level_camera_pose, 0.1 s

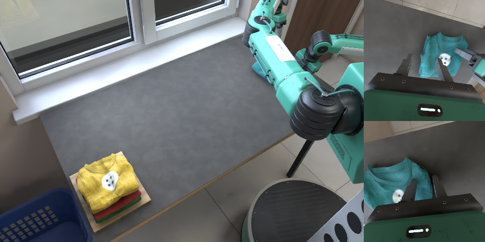R 553 904 1035, -10 98 15, 54 18 -82, 39. L 445 814 1196, 15 96 -23, 54 -27 -80, 56. Base. Camera 921, 1 77 64, 100 -2 0
R638726509490598515554518418039 L611703549515596477554473420056 B500500500

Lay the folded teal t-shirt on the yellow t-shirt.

R638727509488598517554521418033
